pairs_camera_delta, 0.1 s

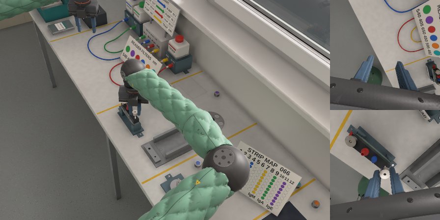R -118 6 1288, -4 68 74, 100 7 -1, 21. L -324 -336 1359, -4 67 74, 100 8 -1, 50. Camera 1072, 4 -67 -74

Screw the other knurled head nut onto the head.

R: position x=-1 y=+7 z=+7 rotation rx=-0.1 ry=-0.2 rz=-0.2 grip=-21 | L: position x=-1 y=+0 z=+0
